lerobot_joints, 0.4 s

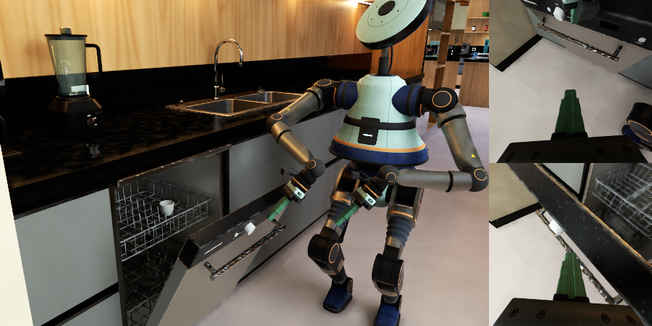R joints 70 18 -100 78 -147 87 115, 562 -172 697, 50 -46 -74, -67 -74 1, 0. L joints 28 34 -58 109 -146 52 10, 437 25 686, 43 -53 -73, -77 -64 0, 0. Torso joints 238. Camera 1644 483 1288, -78 -55 -30, -58 81 1
{"right_j1.pos": 69.7, "right_j2.pos": 17.7, "right_j3.pos": -99.5, "right_j4.pos": 78.1, "right_j5.pos": -146.7, "right_j6.pos": 87.4, "right_j7.pos": 114.6, "right_grip.pos": 0, "left_j1.pos": 27.8, "left_j2.pos": 33.8, "left_j3.pos": -58.0, "left_j4.pos": 109.3, "left_j5.pos": -145.6, "left_j6.pos": 52.3, "left_j7.pos": 10.0, "left_grip.pos": 0, "t1.pos": 238.3}

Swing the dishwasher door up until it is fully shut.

{"right_j1.pos": 72.4, "right_j2.pos": 29.9, "right_j3.pos": -98.3, "right_j4.pos": 87.0, "right_j5.pos": -145.6, "right_j6.pos": 86.4, "right_j7.pos": 111.7, "right_grip.pos": 2, "left_j1.pos": 27.8, "left_j2.pos": 33.6, "left_j3.pos": -58.1, "left_j4.pos": 109.2, "left_j5.pos": -145.7, "left_j6.pos": 52.4, "left_j7.pos": 10.0, "left_grip.pos": 0, "t1.pos": 238.4}
